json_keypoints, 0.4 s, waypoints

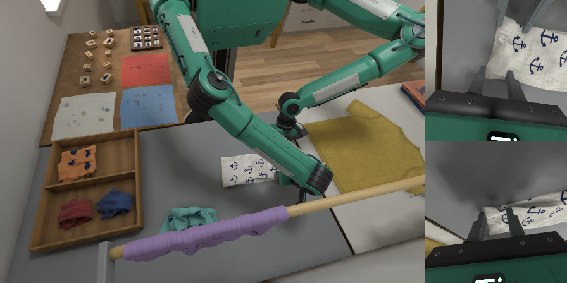R 618 61 19, -41 4 -91, -17 -99 3, 38. L 521 88 20, 41 -8 -91, -11 -99 3, 37. Base. Camera 826 -283 719, -50 15 -85, 24 97 3
{"right": {"points": [667.8, 56.2, 128.6, 623.1, 89.7, 18.6, 613.5, 33.0, 20.3]}, "left": {"points": [472.0, 97.6, 128.7, 518.0, 59.7, 20.7, 524.5, 116.7, 18.7]}, "base": [0.0, 0.0, 0.000]}

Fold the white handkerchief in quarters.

{"right": {"points": [666.8, 56.4, 122.2, 622.0, 89.9, 12.2, 612.5, 33.1, 13.8]}, "left": {"points": [472.4, 97.9, 122.5, 518.7, 60.0, 14.5, 525.1, 117.1, 12.5]}}
